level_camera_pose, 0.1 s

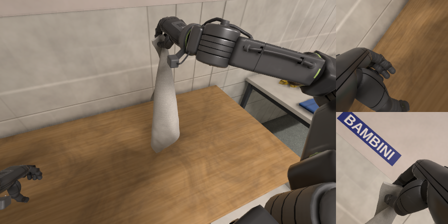R -24 165 472, -41 68 61, -38 -73 56, 0, tips 13 38 101, 14 50 105, 3 48 105, -11 43 102, -23 45 92. L -394 477 200, 0 100 0, 6 0 -100, 49, tips 12 -8 105, 18 -70 105, 3 -70 105, -10 -70 102, -23 -73 92. Base. Head -30 42. Camera 1492, 0 67 74, 100 0 0
R494541368459568561462427556000t500500500i500500500m500500500r500500500l500500500 L401619300500600500506500400049t500500500i500500500m500500500r500500500l500500500 B500500500 E500500

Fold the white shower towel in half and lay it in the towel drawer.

R487534361455563563463423551000t503522487i503481492m501493496 Li500501500m500501500
